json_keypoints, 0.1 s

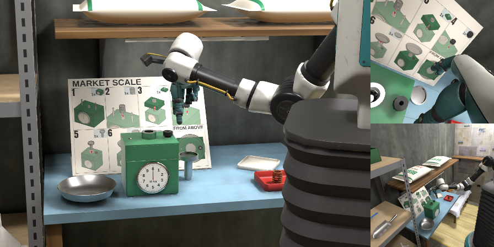R 500 -464 203, -1 0 -100, 29 -96 0, 96, tips 14 -9 124, 24 102 125, 7 102 126, -10 40 64, -21 39 59. Base. Camera 61 1148 620, 24 -94 -26, -97 -25 1
{"arm": {"points": [501.2, -464.6, 323.1, 483.3, -409.0, 203.3, 517.2, -519.9, 202.9], "thumb": [14.5, -9.1, 123.9], "index": [23.7, 102.3, 125.3], "middle": [6.5, 102.4, 125.6], "ring": [-9.9, 40.2, 64.5], "little": [-21.3, 38.9, 59.0]}, "base": [0.0, 0.0, 0.000]}

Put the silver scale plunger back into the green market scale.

{"arm": {"points": [488.0, -489.5, 294.7, 453.8, -441.8, 175.1, 520.3, -536.8, 174.4], "thumb": [14.1, -9.3, 124.0], "index": [24.0, 102.6, 125.0], "middle": [6.5, 101.9, 125.4], "ring": [-9.6, 40.2, 66.2], "little": [-21.1, 38.8, 59.8]}}
